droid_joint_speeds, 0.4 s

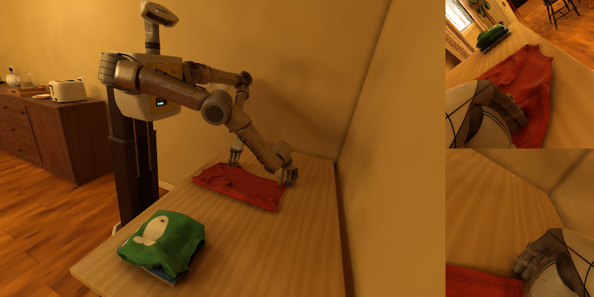R joints 86 -2 -146 40 32 21 97, 709 173 777, 0 0 -100, 42 91 0, 43, tips 14 21 134, 25 80 136, 6 81 136, -11 81 131. L joints 58 75 -106 128 62 -15 -15, 409 231 778, 0 -3 -100, -10 100 -3, 38, tips 14 -24 134, 25 -78 136, 6 -78 136, -11 -79 131. Torso joints 743. Base. Camera 777 -768 1313, -37 84 -39, 90 43 8

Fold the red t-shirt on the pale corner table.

[0.00, 0.03, 0.06, 0.05, -0.02, -0.05, -0.04, 0.65, 0.000, 0.008, -0.002, 0.000, -0.006, -0.001, 0.000, -0.005, -0.001, 0.000, -0.009, 0.000, 0.00, 0.00, 0.00, 0.00, 0.01, 0.00, 0.00, 0.74, 0.001, -0.028, -0.005, -0.003, 0.017, -0.004, 0.000, 0.010, -0.004, 0.000, 0.017, 0.000, -0.001, 0.000, 0.000, 0.000]
